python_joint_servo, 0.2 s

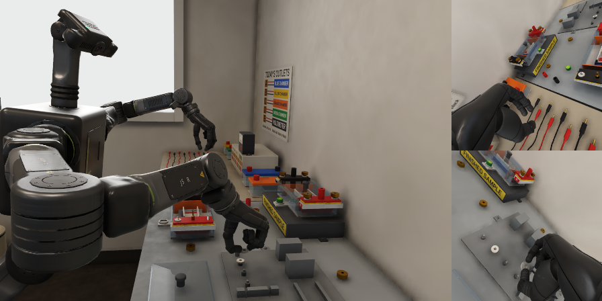R joints 93 67 -90 124 60 -60 47, 467 -232 78, 0 0 -100, 96 29 0, 5, tips 18 32 107, 18 60 108, 7 44 65, -10 41 58, -22 41 53. L joints 59 94 -38 107 106 -68 -16, 417 430 193, 0 0 -100, -86 50 0, 15, tips 15 -32 124, 24 -62 126, 6 -62 125, -10 -40 66, -22 -39 60. Torso joints 221. Base. Camera 326 -903 442, 13 97 -19, 99 -13 3
right.servo_j([1.619, 1.174, -1.579, 2.156, 1.052, -1.048, 0.827])
right.gripper.move(0.005)
right.move_thumb(0.018, 0.032, 0.107)
right.move_index(0.018, 0.060, 0.108)
right.move_middle(0.007, 0.044, 0.065)
right.move_ring(-0.010, 0.041, 0.058)
right.move_little(-0.022, 0.041, 0.053)
left.servo_j([1.032, 1.632, -0.656, 1.860, 1.853, -1.191, -0.282])
left.gripper.move(0.015)
left.move_thumb(0.015, -0.032, 0.124)
left.move_index(0.024, -0.062, 0.126)
left.move_middle(0.006, -0.062, 0.125)
left.move_ring(-0.010, -0.040, 0.066)
left.move_little(-0.022, -0.039, 0.060)
torso.move(0.221)
base.move(0.000, 0.000, 0.000)

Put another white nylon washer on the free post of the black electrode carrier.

right.servo_j([1.681, 1.088, -1.589, 2.208, 1.100, -1.075, 0.820])
right.gripper.move(0.000)
right.move_thumb(0.018, 0.036, 0.104)
right.move_index(0.019, 0.055, 0.106)
right.move_middle(0.007, 0.045, 0.064)
right.move_little(-0.021, 0.041, 0.052)
left.servo_j([1.034, 1.632, -0.653, 1.860, 1.854, -1.194, -0.281])
left.move_index(0.024, -0.062, 0.125)
left.move_little(-0.021, -0.039, 0.059)
torso.move(0.220)
